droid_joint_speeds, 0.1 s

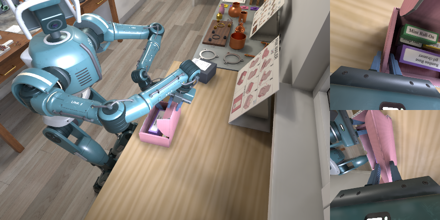R joints 91 11 -85 64 104 -105 -31, 492 -39 184, -30 2 -95, 95 -5 -30, 27. L joints 75 35 -102 125 39 -82 95, 400 88 33, 47 -3 -88, -6 -100 0, 22. Torso joints 332. Base. Camera 637 -658 862, -19 65 -74, 97 23 -5

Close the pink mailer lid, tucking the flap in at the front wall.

[0.00, 0.00, 0.00, -0.01, 0.00, 0.00, -0.01, 0.77, 0.07, 0.04, 0.09, 0.07, 0.17, -0.04, -0.04, 0.73, 0.002, 0.000, 0.000, 0.00]
